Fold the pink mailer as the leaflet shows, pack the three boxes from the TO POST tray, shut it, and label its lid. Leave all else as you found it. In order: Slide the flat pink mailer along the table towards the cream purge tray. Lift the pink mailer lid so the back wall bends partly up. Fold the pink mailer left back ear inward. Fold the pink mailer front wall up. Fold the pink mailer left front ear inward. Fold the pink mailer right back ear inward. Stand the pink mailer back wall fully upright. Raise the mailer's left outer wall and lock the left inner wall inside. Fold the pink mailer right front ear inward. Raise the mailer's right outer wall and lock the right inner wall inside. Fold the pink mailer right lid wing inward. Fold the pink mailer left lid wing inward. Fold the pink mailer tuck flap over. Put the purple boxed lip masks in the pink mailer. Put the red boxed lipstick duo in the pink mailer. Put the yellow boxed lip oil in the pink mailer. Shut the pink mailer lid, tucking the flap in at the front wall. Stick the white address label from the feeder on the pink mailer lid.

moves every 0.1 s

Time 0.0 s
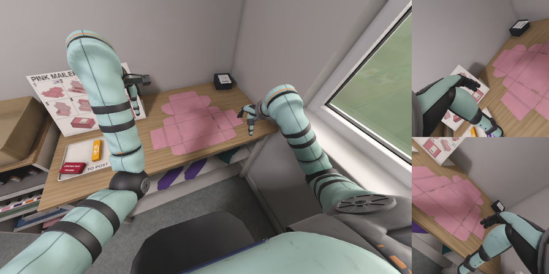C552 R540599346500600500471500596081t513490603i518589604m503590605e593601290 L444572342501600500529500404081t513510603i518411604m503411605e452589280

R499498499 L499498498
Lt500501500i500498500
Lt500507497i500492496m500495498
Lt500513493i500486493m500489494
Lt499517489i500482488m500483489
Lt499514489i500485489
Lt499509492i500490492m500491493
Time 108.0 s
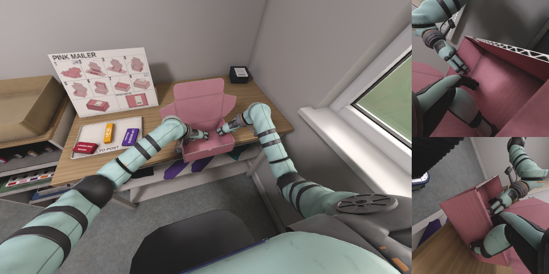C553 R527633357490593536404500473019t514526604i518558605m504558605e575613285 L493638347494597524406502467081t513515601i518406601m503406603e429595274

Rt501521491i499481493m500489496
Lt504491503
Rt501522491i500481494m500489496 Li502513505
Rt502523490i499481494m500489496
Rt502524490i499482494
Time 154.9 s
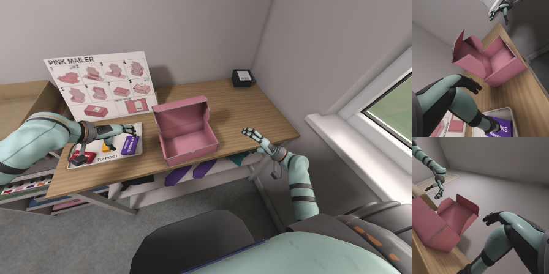C553 R546618333426547547460412525081t512481598i518598599m503598600e582620238 L427606322498599516428510431070t513502604i518420605m503419605e374573238

L494507506500518503500
L494506507500518503500
L494506507500517503500
L494506507500517503500
L493507507500518503500
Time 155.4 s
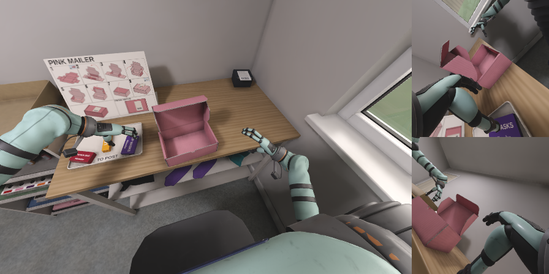C553 R546618333426547547460412525081t512481598i518598599m503598600e582620237 L424610326498599517409505459070t513502604i518420605m503419605e377574244

L493508507501518503500
L492511509501517503500
L490513511500517503500
L487520515500515503500
L483529520500509502500
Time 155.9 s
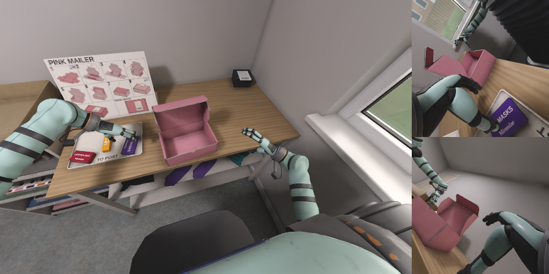C553 R546618333426547547460412525081t512481598i518598599m503598600e582620237 L418619333500598518400501491070t513502604i518420605m503419605e384577254

L485526516500504501500
L493512507
hold
hold
hold
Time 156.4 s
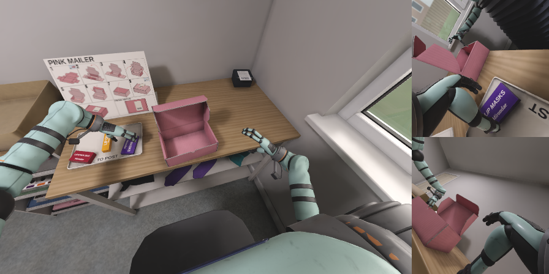C553 R546618333426547547460412525081t512481598i518598599m503598600e582620237 L414626337500598518400500495070t513502604i518420605m503419605e388578259

L500499499
hold
L500498498
hold
hold
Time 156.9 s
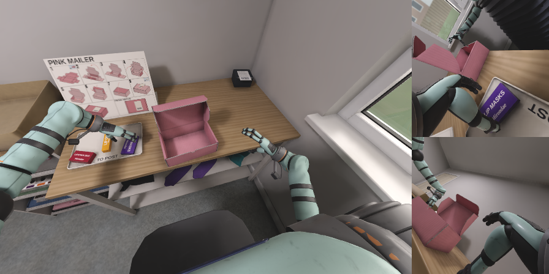C553 R546618333426547547460412525081t512481598i518598599m503598600e582620237 L414626337499598518400500495070t513502604i518420605m503419605e388578259

hold
L501509499
L501519499
L500517499
L500512499
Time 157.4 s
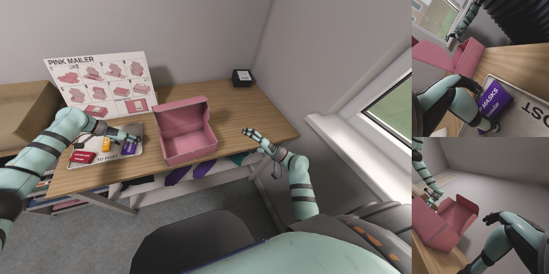C553 R546618333426547547460412525081t512481598i518598599m503598600e582620237 L414633337499598518400500495070t513502604i518420605m503419605e390581259

L500510499
L501509499
L501504499
L500500499
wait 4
R500498499
L500498499
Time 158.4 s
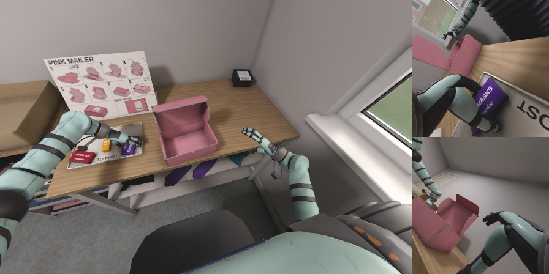C553 R546618333426547547460412525081t512481598i518598599m503598600e582620237 L414636337499598518400500495070t513502604i518420605m503419605e391583259

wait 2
Lt500495500i500506500m500505500
hold
Lt500495500i500505500m500505500
Lt500495500i500505500m500505500
Lt500495500i500506500m500505500
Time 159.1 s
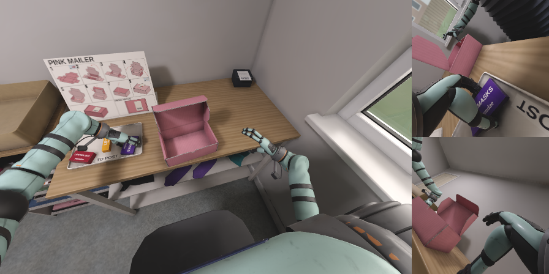C553 R546618333426547547460412525081t512481598i518598599m503598600e582620237 L414636337499598518400500495058t513496604i518426605m503425605e391583259

Lt500495500m500505500
Lt500499500i500501500m500505500
Li500501500m500501500
Lt500494500i500504500
Lt500489500i500506500m500501500
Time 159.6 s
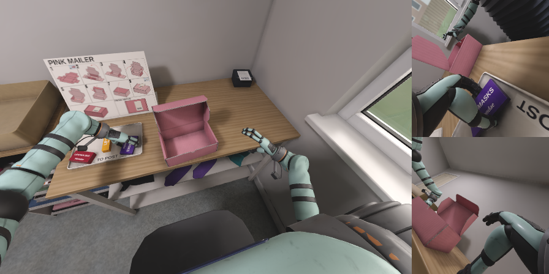C553 R546618333426547547460412525081t512481598i518598599m503598600e582620237 L414636337499598518400500495054t513495604i518429605m503429605e391583259

Lt500487500i500507500m500503500
Li500507500
Li500509499m500505499
Lt501489499
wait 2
L500494499
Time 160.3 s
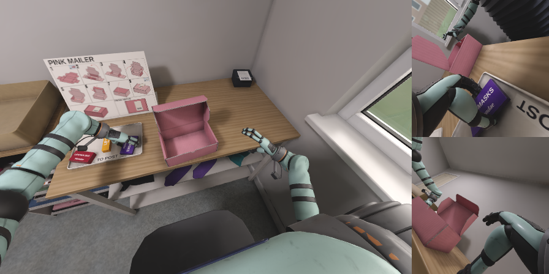C553 R546618333426547547460412525081t512481598i518598599m503598600e582620237 L414636337499598518400500495051t513494604i518430605m503429605e391583259

L501488499
L501475499
L500459499
L500462499
L500481499
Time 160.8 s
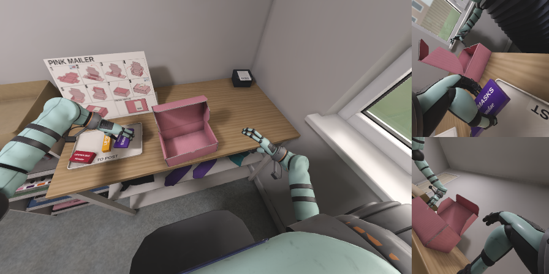C553 R546618333426547547460412525081t512481598i518598599m503598600e582620237 L414621337499598518400500495051t513494604i518431605m503430605e387577259

hold
hold
hold
hold
L504497495500492500500
